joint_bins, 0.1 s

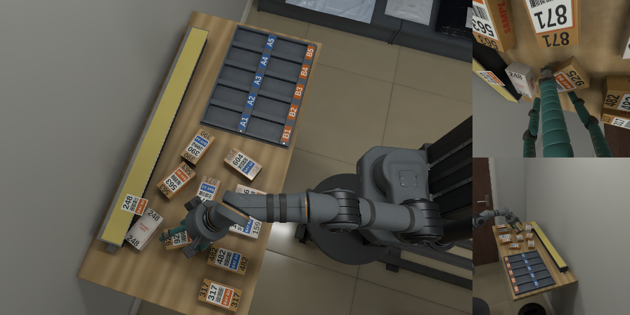R joints -94 89 54 40 -9 62 60, 693 253 -19, 54 16 -83, -79 -24 -56, 80. Torso joints 607. Camera 516 374 1028, 3 -34 -94, -99 -10 0

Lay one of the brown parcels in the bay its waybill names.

127 129 129 128 128 128 128 130 129
